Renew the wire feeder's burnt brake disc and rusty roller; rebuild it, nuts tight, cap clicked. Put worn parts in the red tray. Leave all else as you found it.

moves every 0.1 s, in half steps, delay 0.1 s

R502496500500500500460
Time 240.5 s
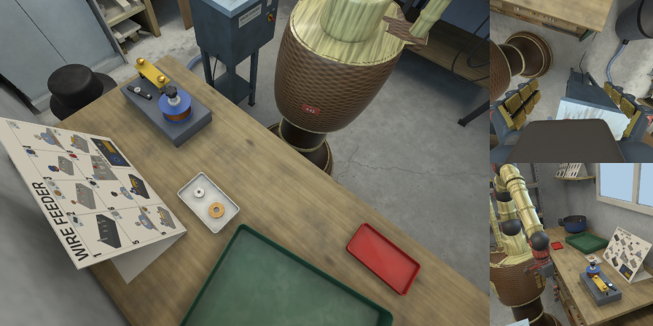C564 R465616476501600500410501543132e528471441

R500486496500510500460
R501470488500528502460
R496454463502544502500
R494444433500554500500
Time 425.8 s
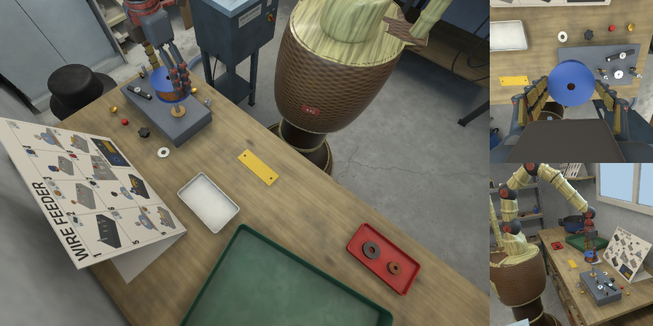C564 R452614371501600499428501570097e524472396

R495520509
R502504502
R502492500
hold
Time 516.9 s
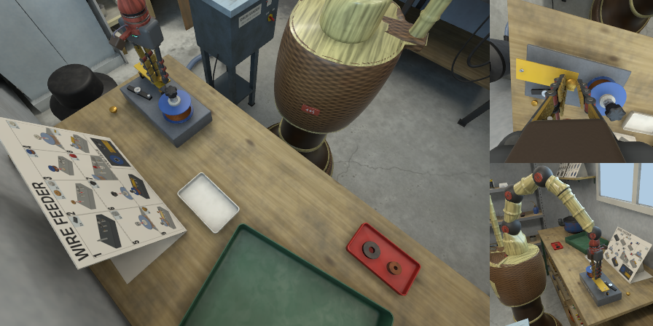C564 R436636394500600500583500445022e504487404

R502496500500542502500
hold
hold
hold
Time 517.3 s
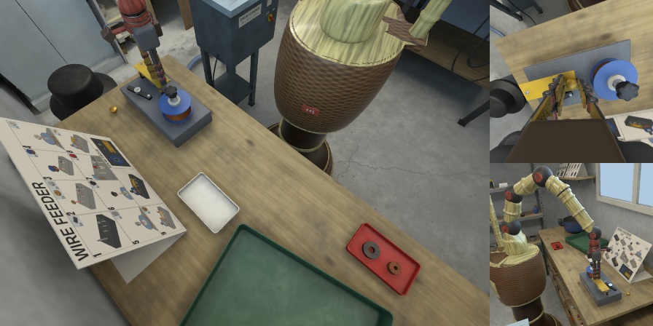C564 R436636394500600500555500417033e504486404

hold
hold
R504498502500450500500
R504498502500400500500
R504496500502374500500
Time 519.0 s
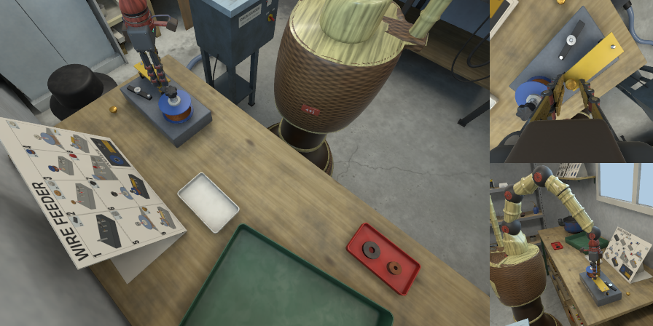C564 R437636394499600500478500597033e504486404

R502498500502372498500
R502496500502372500500
R502496500502372500500
R504496500500372500500
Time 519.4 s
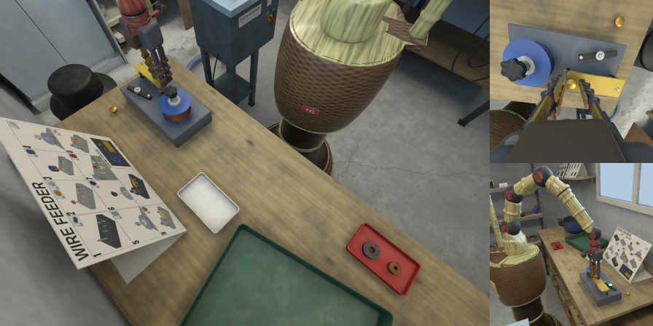C564 R436636394500600500410500544033e504486404

R504496500502372500500
R502496500502372500500
R502496500502372500500
R502498500500372500500
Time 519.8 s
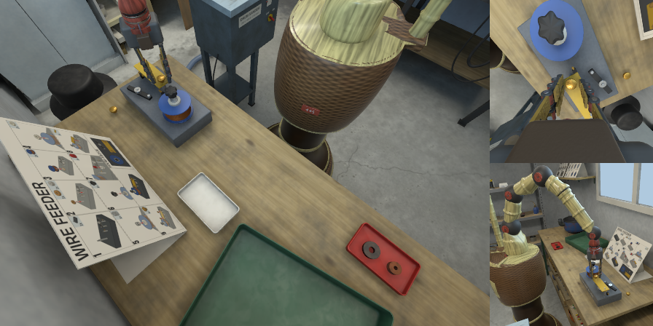C564 R436636394500600500410500457033e504486404

R504496500500380500480
R504496500500418500500
R504496500500460500500
R502496500500488500500
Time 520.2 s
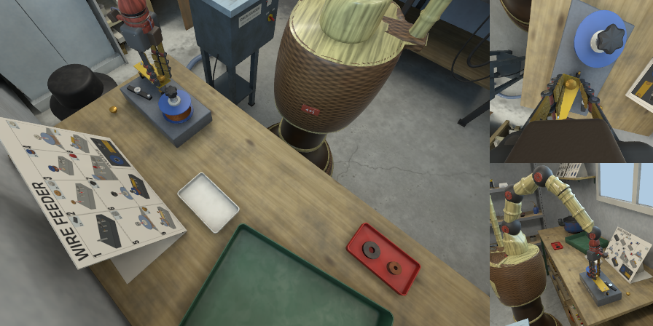C564 R436636394500600500462500408033e504486404

R502496502
hold
hold
hold
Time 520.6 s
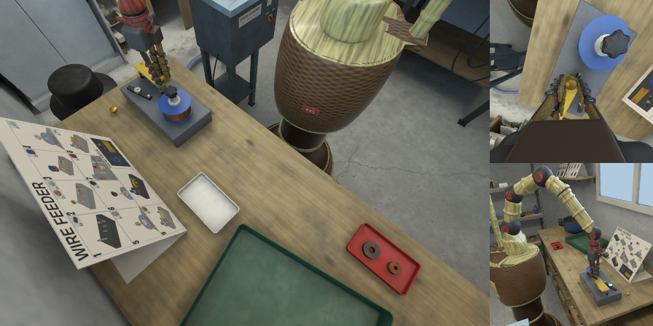C564 R437636394500600500471500404023e504486404

hold
R502496500500548502500
R502496500500598502500
R502496500498626502500
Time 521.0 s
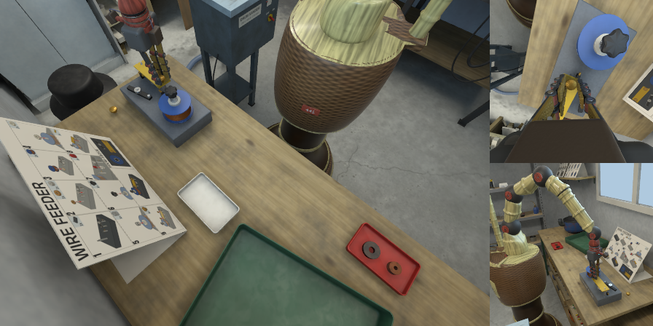C564 R437636394500600500461500408022e504486404

R502496502498628500500
R502496502498628500500
R502496502498628502500
R502496502498628502500
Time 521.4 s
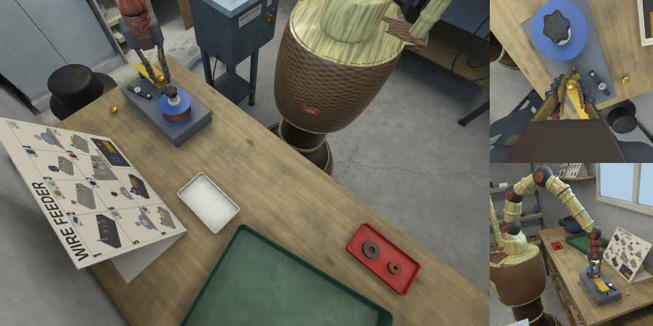C564 R436636394500600500404500471022e504486404

R502496502498628502500
R502496502498628502500
R504496502498628502500
R504496502498628502500
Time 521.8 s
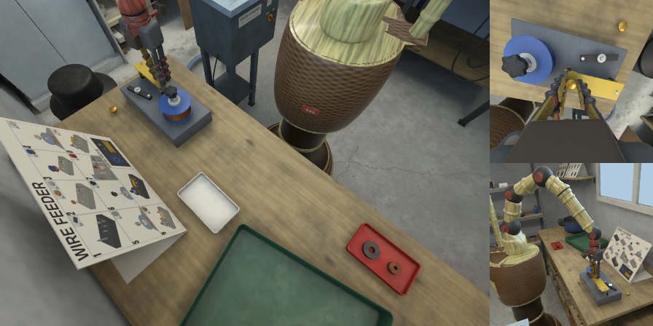C564 R436636394500600500412500547022e504486404

R504496502498628500500
R504496502498630500500
R504496502498630500500
R504496500498628500500
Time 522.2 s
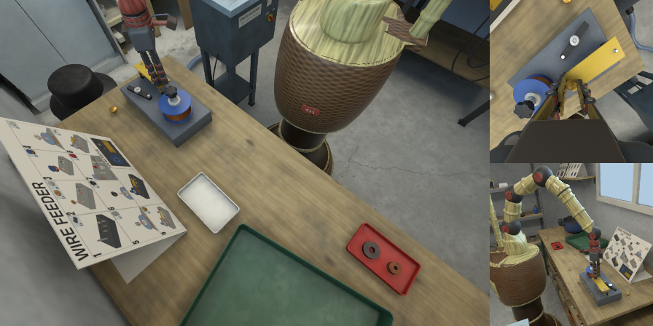C564 R436636394500600500481500598022e504486404

R504496500498628502500
R504496500498628502500
R504496500498628502500
R504496500498628502500
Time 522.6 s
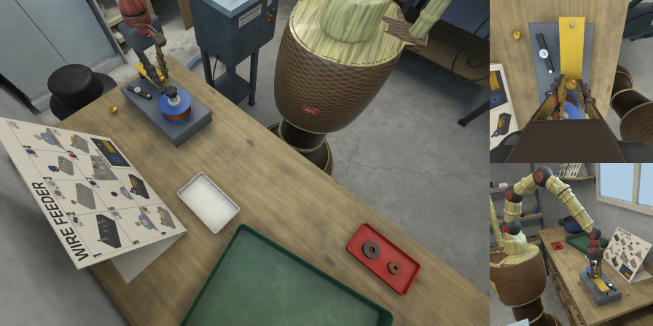C564 R436636394500600501573500568022e504486404

R504496500496628502500
R502496500496628502500
R502496500498628502500
R502496500500628502500
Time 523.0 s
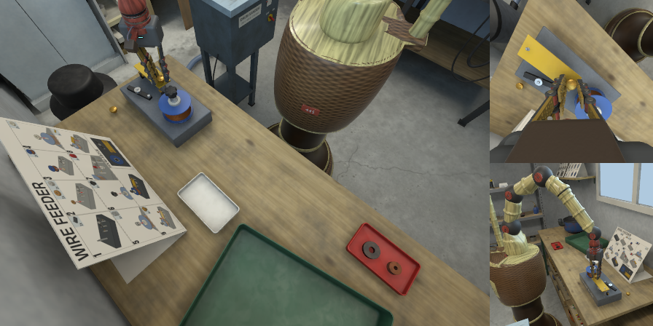C564 R437636394500600500600500497022e504487404

R502496500500620502511
R502496500500584502500
R502496500500542502500
hold
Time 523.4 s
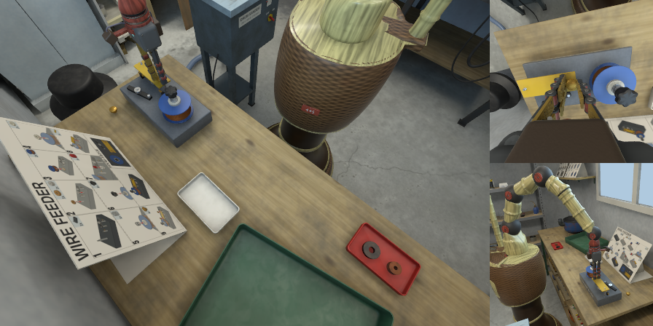C564 R437636394500600500560500420022e504487404

hold
hold
hold
hold
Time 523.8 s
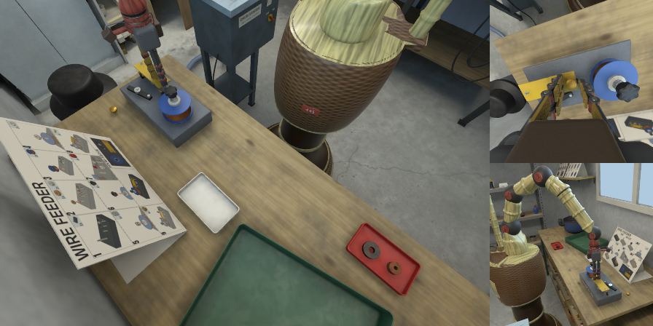C564 R437636394500600500556500417033e504486404

hold
R502496500500450500500
R502496500500402500500
R502496502500374500500
R504496502502372500500
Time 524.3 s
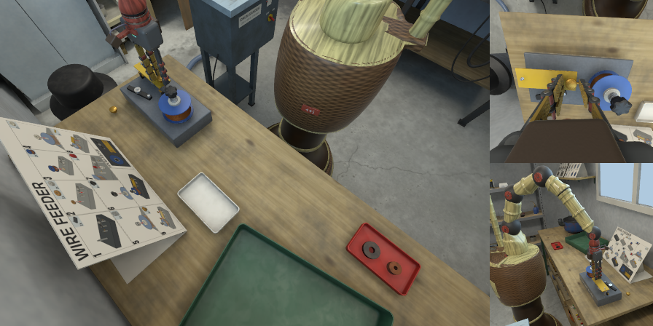C564 R436636394500600500585500448033e504486404

R504496502502372500500
R504496500502372500500
R502496502502372500500
R502498502502372500500
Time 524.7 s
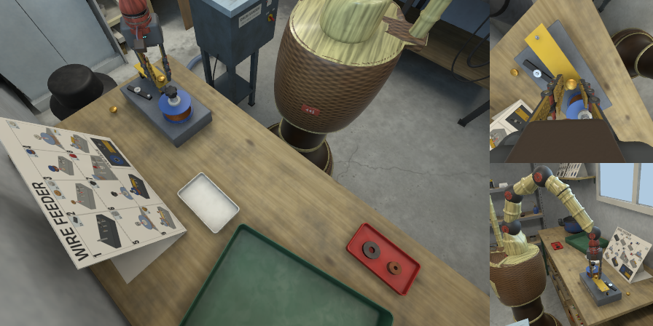C564 R437636394499600500594500534033e504486404

R502498502500372498500
R502496500500372498500
R502496500502372500500
R502496500502372502500
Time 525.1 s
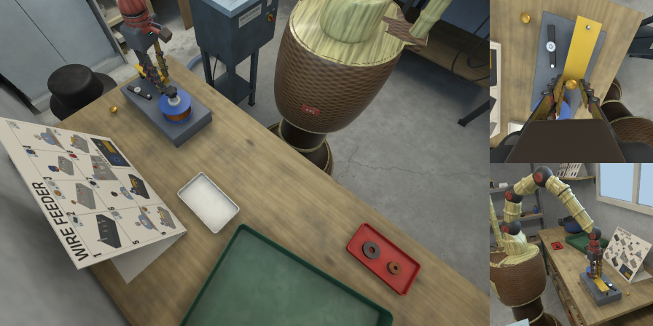C564 R436636394500600500533500595033e504487404

R504496500502372500500
R502496502500372500500
R502496502500372500500
R502498502502372500500
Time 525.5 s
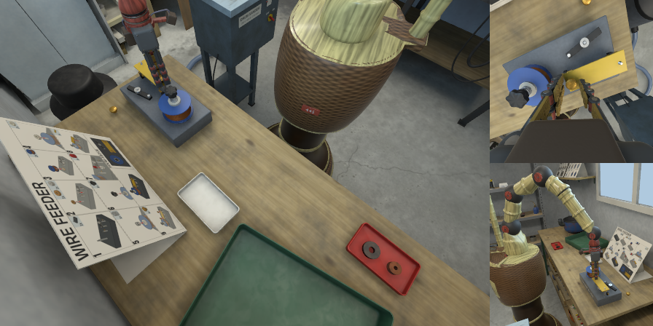C564 R436636394500600500447500585033e504486404

R502496500502372500500
R502496498502372500500
R502496500502372500500
R502496500502372500500
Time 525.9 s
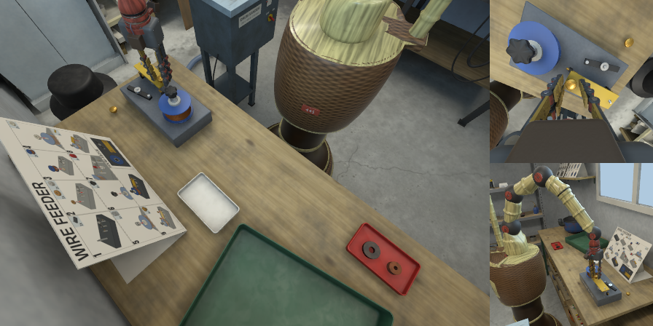C564 R436636394500600500401500512033e504487404

R504496500500372500500
R502496500500372500500
R504496500500372500500
R502496500502380500480
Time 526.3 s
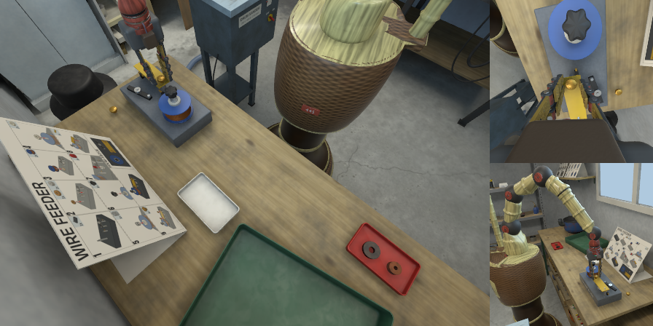C564 R436636394500600500429500430033e504486404

R504496500502418500500
R502496500500460500500
R504498502500488500500
R502496502
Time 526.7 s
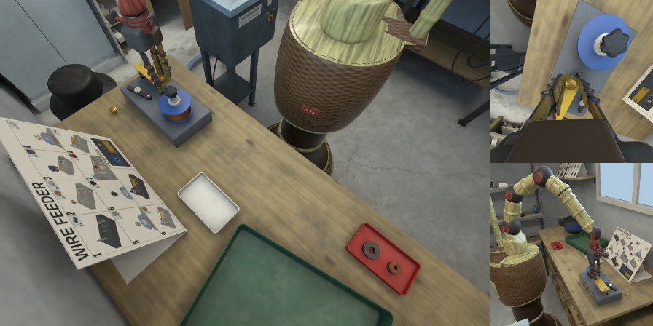C564 R436636394500600500471500404033e504486404

hold
R502496500
hold
hold
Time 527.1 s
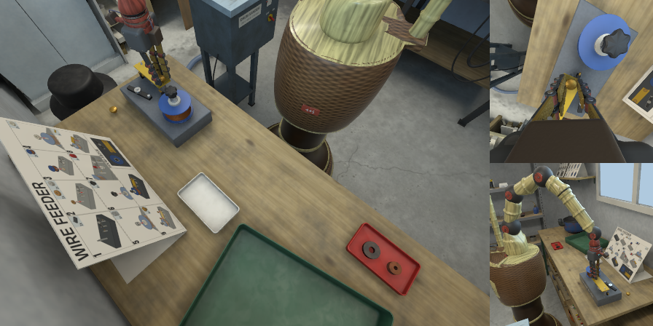C564 R436636394500600500471500404023e504487404

hold
R502496500498546502500
R502496500498592502500
R502496502498618502500
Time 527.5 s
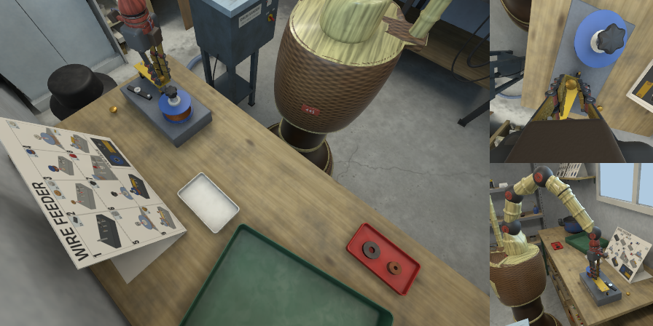C564 R436636394500600500453500412022e504487404

R502496502498620502500
R502496502498622502500
R502496502498622502500
R502496502498622502500
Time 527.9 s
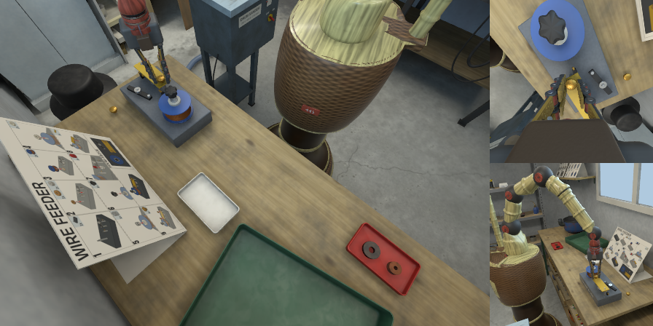C564 R436636394500600501403500476022e504487404

R502496500498622502500
R502496500498620502500
R502496500498620502500
R502496500498622502500
